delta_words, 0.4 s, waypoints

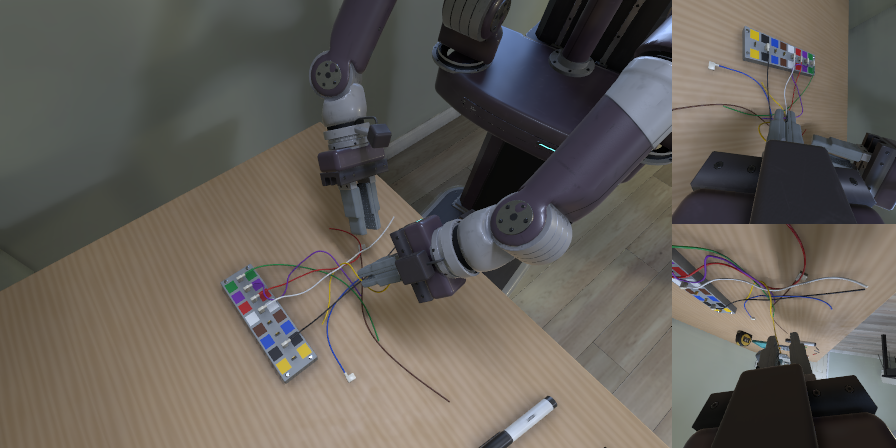R 38 516 335, 19 71 -68, 78 31 55, 19. L 43 508 243, -69 72 11, -39 -49 78, 4. Camera 1423, -1 84 55, 100 1 0

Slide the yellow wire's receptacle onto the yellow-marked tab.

R left 20 away 30 tipaway 11 ccw 28 tipleft 32 L left 60 down 20 near 50 tipnear 14 ccw 6 tipright 8 close 4
